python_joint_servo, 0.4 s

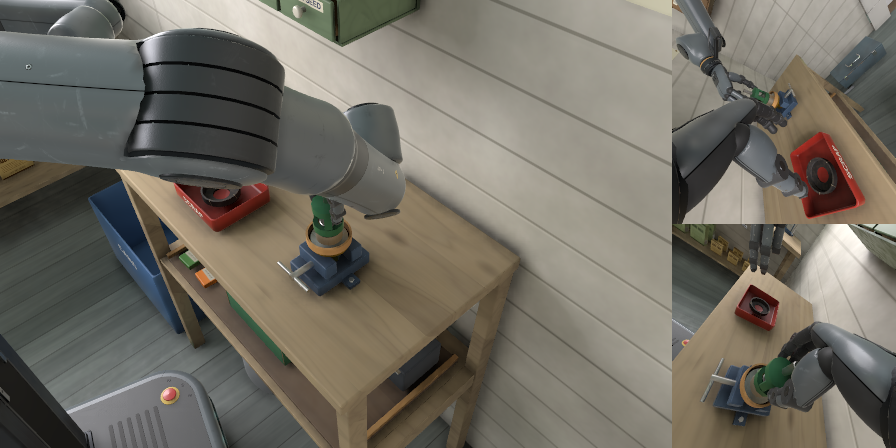R joints 81 54 -121 85 -16 32 77, 519 -103 152, 0 0 -100, -2 100 0, 42, tips 16 17 123, 26 76 124, 6 75 124, -13 40 60. L joints -16 53 -20 134 -139 51 147, 343 120 169, 30 14 -94, -41 91 1, 86, tips 17 5 124, 28 -98 125, 6 -98 124, -13 -40 66. Torso joints 809. Base. Camera 283 -704 788, 26 63 -73, 91 -42 -4
right.servo_j([1.422, 0.945, -2.114, 1.481, -0.276, 0.551, 1.341])
right.gripper.move(0.042)
right.move_thumb(0.016, 0.017, 0.123)
right.move_index(0.026, 0.076, 0.124)
right.move_middle(0.006, 0.075, 0.124)
right.move_ring(-0.013, 0.040, 0.060)
left.servo_j([-0.282, 0.927, -0.356, 2.338, -2.425, 0.884, 2.568])
left.gripper.move(0.086)
left.move_thumb(0.017, 0.005, 0.124)
left.move_index(0.028, -0.098, 0.125)
left.move_middle(0.006, -0.098, 0.124)
left.move_ring(-0.013, -0.040, 0.066)
torso.move(0.809)
base.move(0.000, 0.000, 0.000)

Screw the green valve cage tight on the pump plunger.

right.servo_j([1.526, 1.016, -2.271, 1.882, -0.057, -0.296, 1.875])
right.gripper.move(0.028)
right.move_thumb(0.018, 0.030, 0.121)
right.move_index(0.025, 0.068, 0.124)
right.move_middle(0.006, 0.069, 0.123)
right.move_ring(-0.013, 0.041, 0.057)
left.servo_j([-0.283, 0.928, -0.355, 2.338, -2.423, 0.882, 2.567])
left.gripper.move(0.087)
left.move_index(0.029, -0.098, 0.125)
left.move_middle(0.006, -0.099, 0.124)
left.move_ring(-0.013, -0.040, 0.067)
